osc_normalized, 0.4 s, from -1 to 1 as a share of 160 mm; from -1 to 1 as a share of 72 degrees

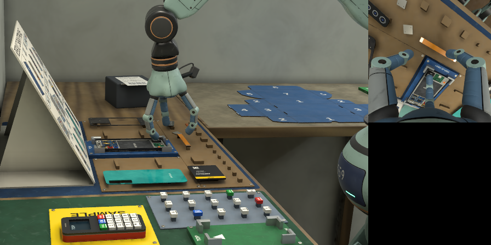R 465 -117 38, -14 -11 -98, -12 99 -9, 75, tips 0 -45 146, 39 23 146, -39 23 147. Base. Camera 622 1274 435, -13 -96 -26, -99 12 6

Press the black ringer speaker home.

[-0.002, 0.001, -0.091, 0.000, 0.000, 0.000, -0.05, 0.000, 0.000, 0.000, 0.000, 0.000, 0.000, 0.000, 0.000, 0.000, 0.000, 0.000, 0.000]
